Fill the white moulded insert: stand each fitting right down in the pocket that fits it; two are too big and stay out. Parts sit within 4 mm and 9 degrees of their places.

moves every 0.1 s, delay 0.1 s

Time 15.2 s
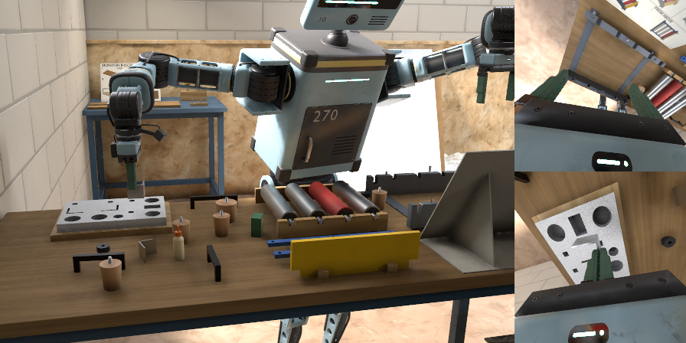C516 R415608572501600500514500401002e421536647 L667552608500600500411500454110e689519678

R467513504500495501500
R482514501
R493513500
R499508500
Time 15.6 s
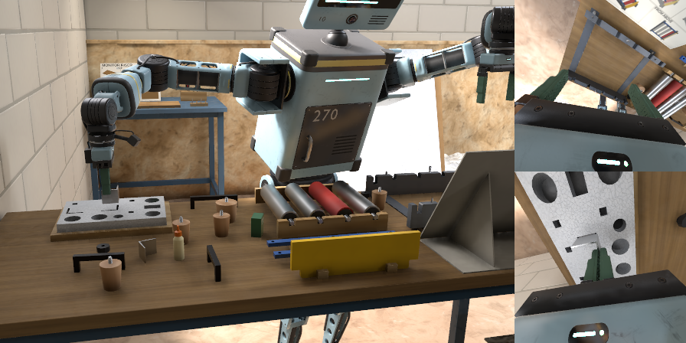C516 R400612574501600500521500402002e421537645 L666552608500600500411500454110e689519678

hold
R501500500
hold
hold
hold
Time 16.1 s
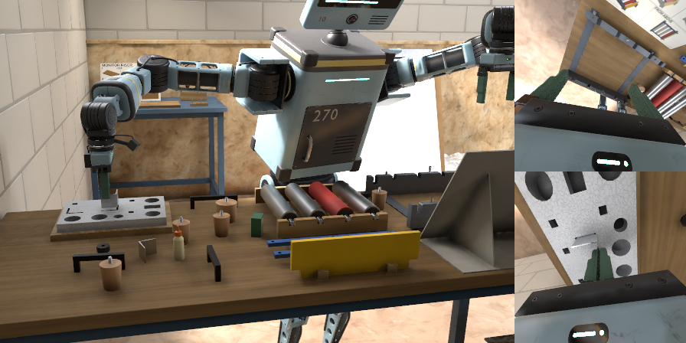C516 R399614574500600500521500402002e421538644 L667552608500600500411500454110e689519678

hold
R500501501
R499502502500499499500
R499504503
R500504503500499500500
R500504502
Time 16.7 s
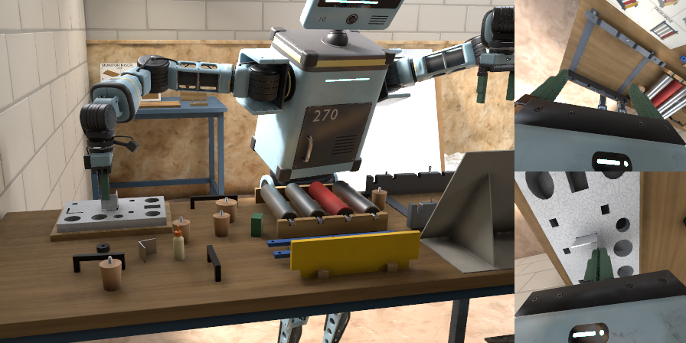C516 R399616575501600500522500402002e421538645 L667552608500600500411500454110e689519678

R500505501
R500506500
R500505500
R500505500
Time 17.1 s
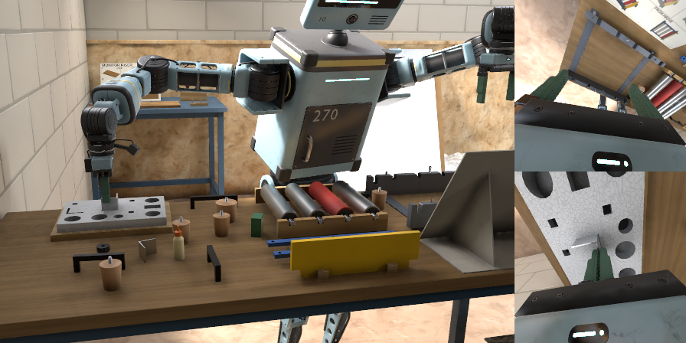C516 R399618575501600500523500403002e421538645 L667552608500600500411500454110e689519678

R500505500
R500505500
R500505499
R500505499
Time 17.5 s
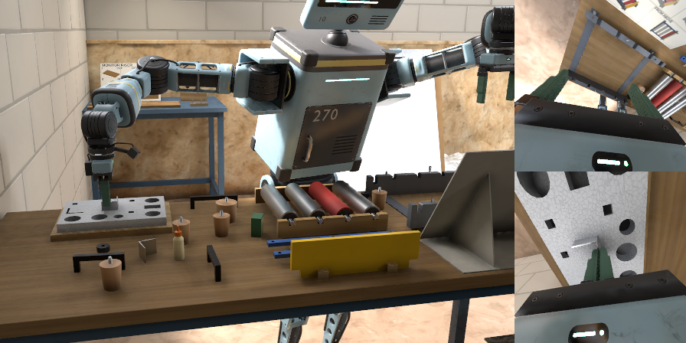C516 R399620575501600500523500403002e421539644 L667552608500600500411500454110e689519678

R501505500
R501506500
R500500500
hold
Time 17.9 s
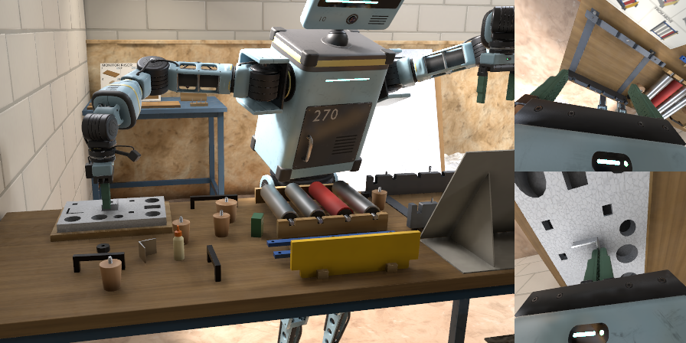C516 R399622575500600500522500403002e421539643 L667552608500600500411500454110e689519678

hold
hold
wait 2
R500500500500500500511
hold
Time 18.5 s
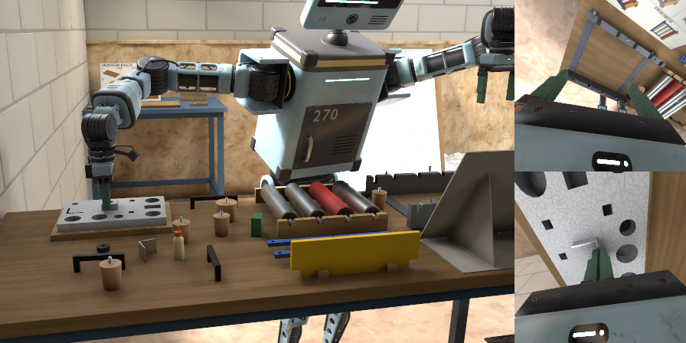C516 R399622575500600500523500403002e421539643 L667552608500600500411500454110e689519678

hold
hold
hold
R500494500
R501484500
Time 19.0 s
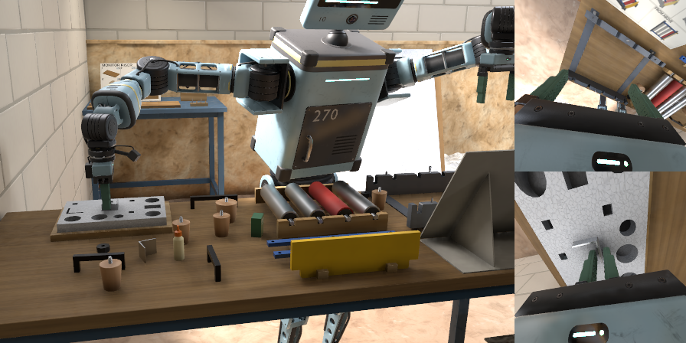C516 R399622575500600500523500403013e421539643 L667552608500600500411500454110e689519678

R511478499
R525477496500500500540
R541481492500500500540
R554487490500500500540
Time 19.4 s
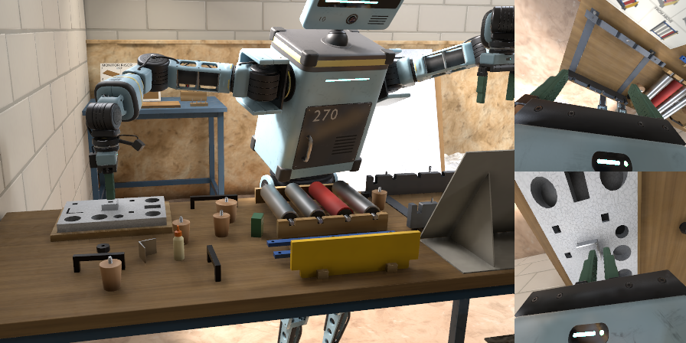C516 R404614574501600500522499403019e421536646 L666552608500600500411500454110e689519678

R561493489500500500537e501498492
R563497488e501502487
R563499490500500500500e501505483
R564500492
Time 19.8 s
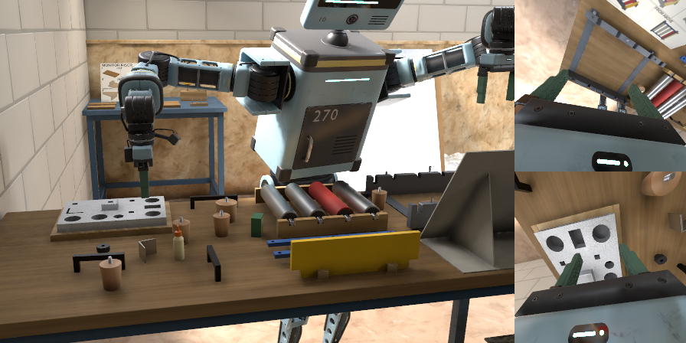C516 R430610569500600499522499403070e422535644 L667552608500600500411500454110e689519678

R564500493500500500500
R564500495
R564500498
R563500500500500500500
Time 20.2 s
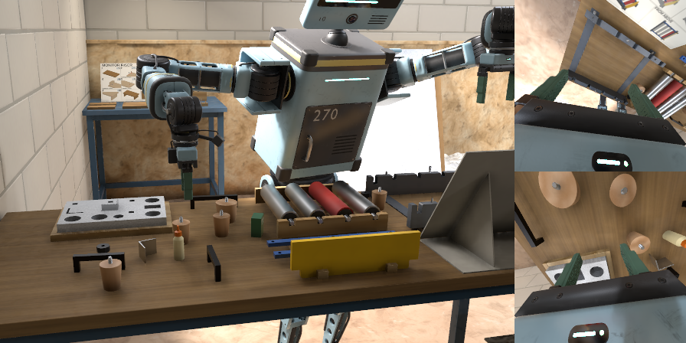C516 R458610566500600500522499403070e423537633 L667552608500600500411500454110e689519678

R563500502
R564500504
R564499507
R563499509
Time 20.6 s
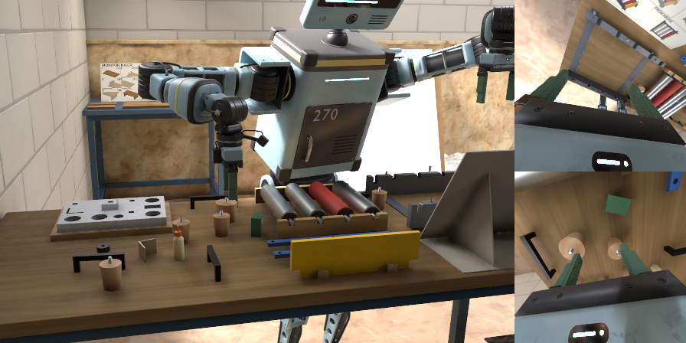C516 R487610568500600500523500403070e428542617 L667552608500600500411500454110e688519678

R563500512500500500500
R562500513e536517454
R562500516500501500500e541514455
R561499517e547513457
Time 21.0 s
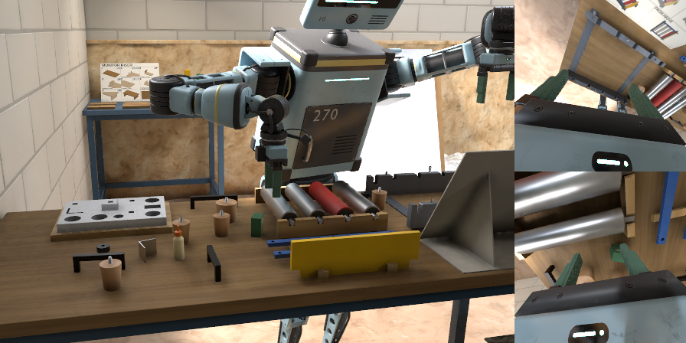C516 R514610573500600500523500403070e441549597 L667552608500600500411500454110e689519678

R561500520
R561500523
R560499525
R559500526499500499500e564510474
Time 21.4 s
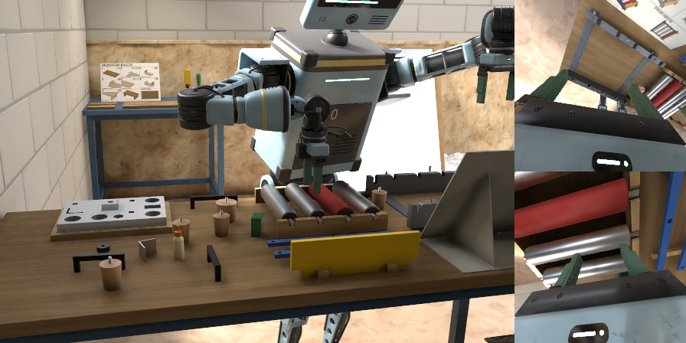C516 R541609582500600500522500402070e464556579 L667552608500600500411500454110e689519678

R559500528e567507480
R557499530
R554500531
R550501530
